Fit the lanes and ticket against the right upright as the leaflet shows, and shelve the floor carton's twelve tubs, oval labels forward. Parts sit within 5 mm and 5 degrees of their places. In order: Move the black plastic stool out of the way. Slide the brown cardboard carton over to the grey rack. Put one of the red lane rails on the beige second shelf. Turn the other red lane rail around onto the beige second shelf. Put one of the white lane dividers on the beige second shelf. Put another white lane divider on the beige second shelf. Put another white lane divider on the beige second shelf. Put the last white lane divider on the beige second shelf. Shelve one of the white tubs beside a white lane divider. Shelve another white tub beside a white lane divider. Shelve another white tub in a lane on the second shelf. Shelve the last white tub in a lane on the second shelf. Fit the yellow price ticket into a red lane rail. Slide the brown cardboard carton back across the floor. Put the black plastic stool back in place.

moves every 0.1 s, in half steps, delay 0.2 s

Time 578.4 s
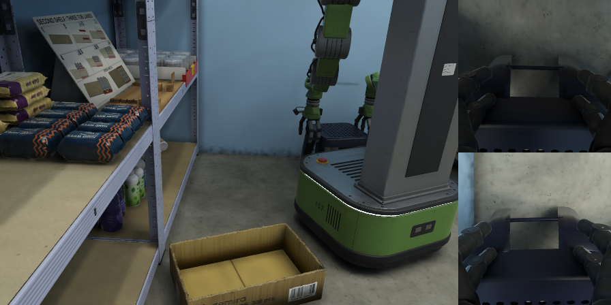C523 R667655669500600500520500402100t518442647i518557647m482558647r482442647e671570595 L596655655499600500480500598100t518558647i518442646m482442647r482558646e587566583

Rm500500499 B497507512
Rm500500499 B498505509
Rm500499500
Rm500500501r500499500
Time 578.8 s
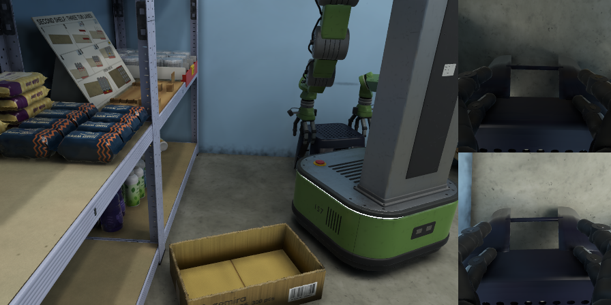C523 R659655667500600500523500403100t518442647i518557647m482558646r482442647e666570594 L589655650500600500476500597100t518558647i518442646m482442647r482558646e582566579

hold
Rr500499500
Rm500499500
hold
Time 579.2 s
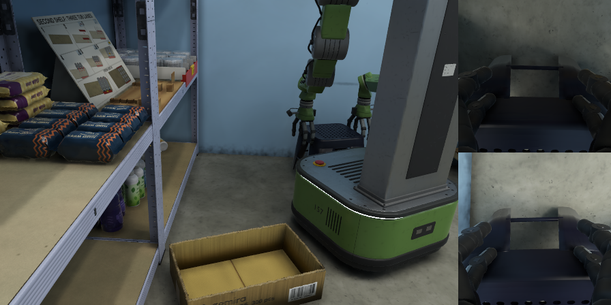C523 R659655667500600500524500403100t518442647i518557647m482558647r482442647e665570593 L588655650500600500476500597100t518558647i518442646m482442647r482558646e582566578

Lm500499499r500499501
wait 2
R481496492 L500494500
R468496485500502500500r500499499 L485494496501502498500
R444496474500504500500 L461492488501504498500r500499500
R423496463502506501500 L439492480501506498500m500499500
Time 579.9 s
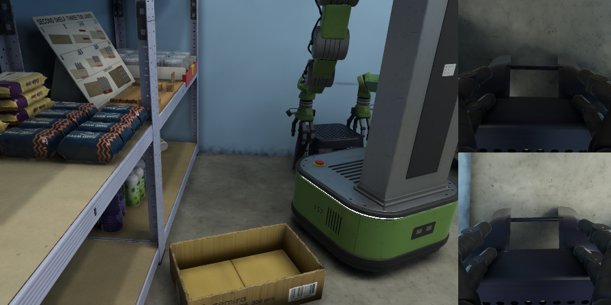C523 R657655667500600500524500403100t518442647i518557647m482558647r482442647e665570593 L587655650499600500476500597100t518558647i518442646m482442646r482558647e581567578

R404496453500506503500 L420494473500508500500
R393496449500508503500 L409496470498508499500r500499499
R387496447500508503500m500499500 L403496468498508499500
R387496447500508503500 L403496468500508500500
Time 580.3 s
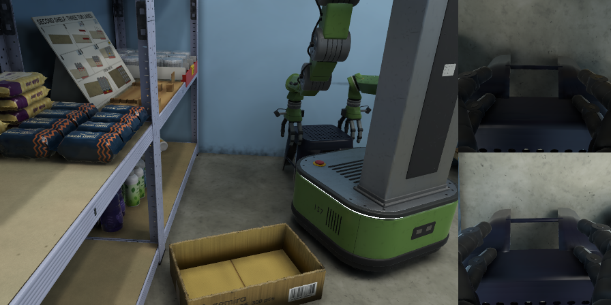C523 R642655659501600500520500402100t518442647i518557647m482558647r482442646e664571588 L571655645499600500480500598100t518558647i518442646m482442646r482558647e577569572

R387496447499506504500 L403496468500508500500
R387494450499506504500r500499500 L405496466498508499500
R385494449500508503500 L403496465498506499500
R385492449500506503500 L403496465500506500500r500501500
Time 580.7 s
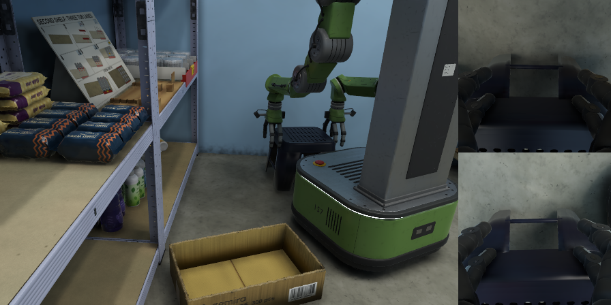C523 R621655647501600500514500401100t518442647i518557647m482557647r482442646e663572586 L549655638500600500486500599100t518558647i518442646m482441646r482557646e570570567

R385494449499506504500 L403498465500508500500m500500501
R384492450499506504500 L403498465500508500500m500501500
R384492450500506503500 L403498465498506499500
R386490451500506503500 L405496466500506500500
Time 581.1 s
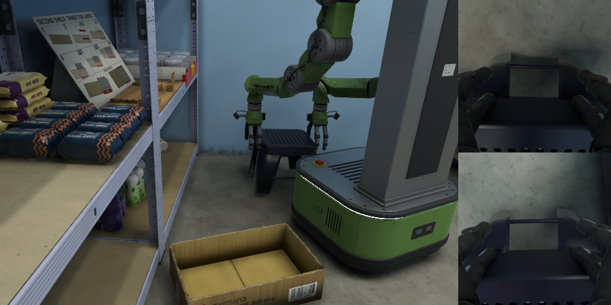C523 R599655636501600500509500400100t518442647i518557647m482557647r482441646e657572589 L527655630500600501491499600100t518558647i518442646m482441647r482558646e563569565

R390490452499506504500m500501500 L409498467500508500500
R398492456499506504500r500501501 L416498468497506500500
R417492466 L438498475497504500500
R439494478500502503500 L461500482500502500500
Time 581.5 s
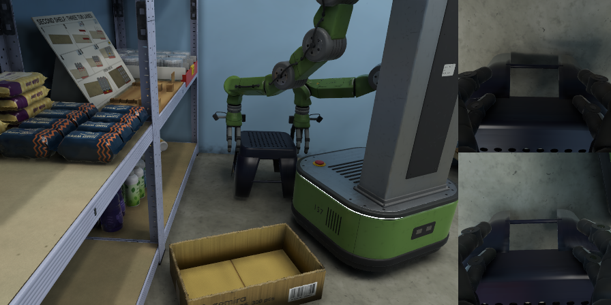C523 R578656625502600500504500400100t518442647i518557647m482557647r482441646e644571592 L505655623500600501496499600100t518558647i518442646m482442647r482558646e554567567

R458498485r500501500 L477508487500502500500
R467504490 L487512490
R478514496499500504500m500501499 L498522493
R484520501 L504528498
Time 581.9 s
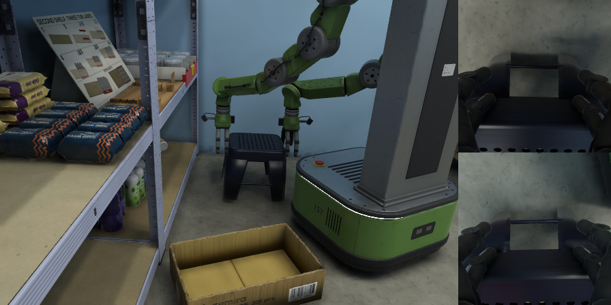C523 R568657620502600500501500400100t518442647i518557647m482558647r482442647e635568593 L496656620500600500499500600100t518558647i518442646m482442646r482558646e547564569

R490512503 L506520499r500501500
R496500502 L501506498
R509498502r500501500 L495502496
R516494502 L487496497
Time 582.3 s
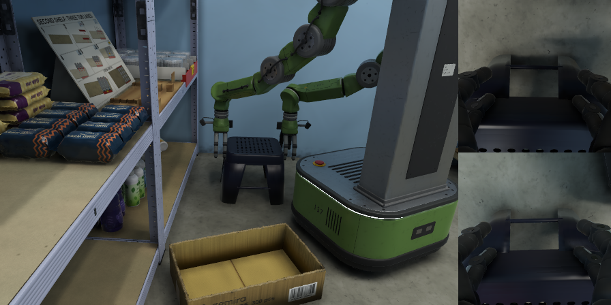C523 R567661620501600500501500400100t518442647i518557647m482558646r482442647e632568594 L494660620499600500499500600100t518558647i518442646m482441646r482558647e544563571

R520484500 L483484499
R517470501m500500501 L484468501
R510448500 L491444498
R504424501r500499500 L497422498
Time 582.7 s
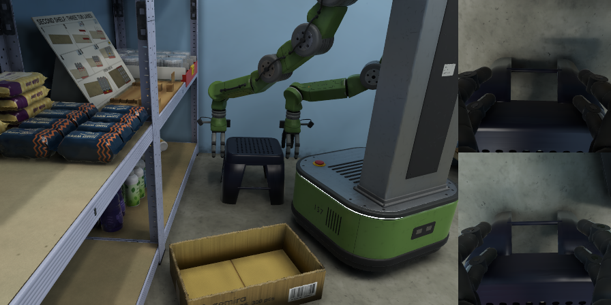C523 R570658620500600500502500400100t518442647i518557647m482559646r482442647e636569593 L491659620500600500498500600100t518558647i518442646m482442646r482558647e542562572

R500402500m500499500 L500400500
R500390500e508474496 L500388500e508496493
R498394499 L500392500
R500408500 L501406498
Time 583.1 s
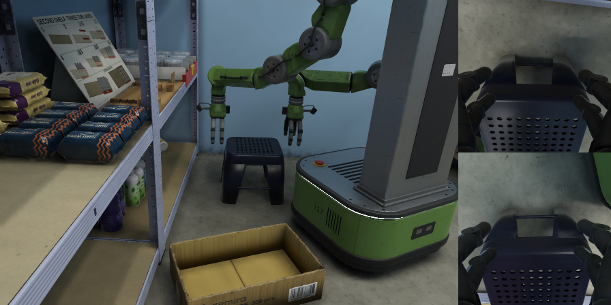C523 R571641620499600500501500400100t518442647i518557647m482558647r482442647e641568591 L491641619499600501498499600100t518558647i518442646m482442646r482558647e545562568

R500430500 L501432498
R500450500 L500452500
R501474498 L500474500
hold
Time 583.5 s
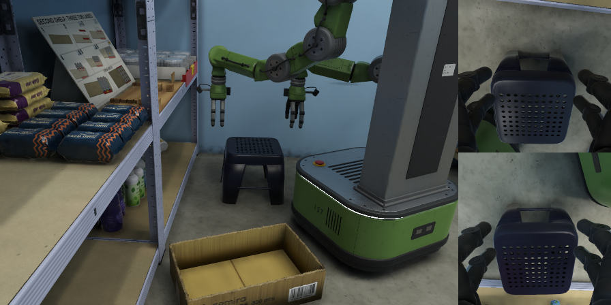C523 R571624621499600500501500400100t518442647i518557647m482558647r482442647e642564590 L490624619499600501498499600100t518558647i518442646m482442646r482558647e547560566

hold
hold
hold
hold
L501496498
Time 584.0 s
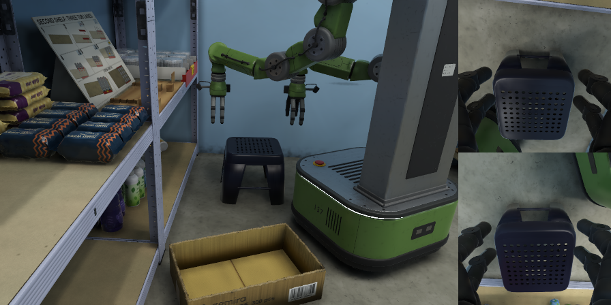C523 R571622620500600500502500400100t518442647i518557647m482558647r482442647e642563590 L491622619500600500498500600100t518558647i518442646m482442646r482558647e547559566

hold
L501496498
hold
hold
hold
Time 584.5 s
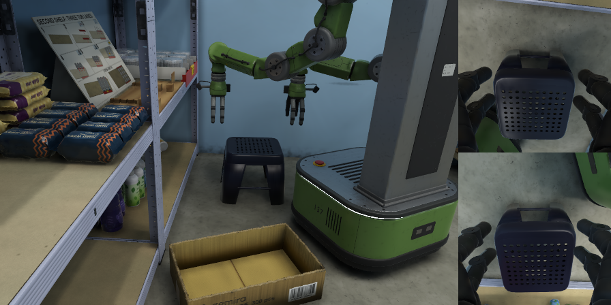C523 R571622620500600500501500400100t518442647i518557647m482558647r482442647e641563590 L491622619500600500498500600100t518558647i518442646m482442646r482558647e547559566

hold
hold
hold
hold
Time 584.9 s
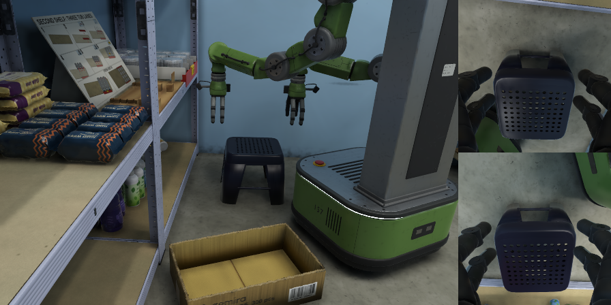C523 R571622620500600500501500400100t518442647i518557647m482558647r482442647e641563590 L491622619500600500498500600100t518558647i518442646m482442646r482558647e547559566

hold
hold
hold
hold
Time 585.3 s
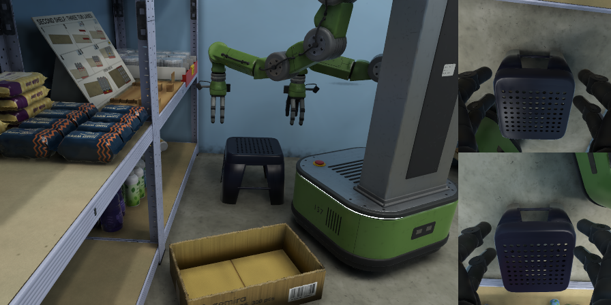C523 R571622620500600500501500400100t518442647i518557647m482558647r482442647e641563590 L491622619500600500498500600100t518558647i518442646m482442646r482558647e547559566

done
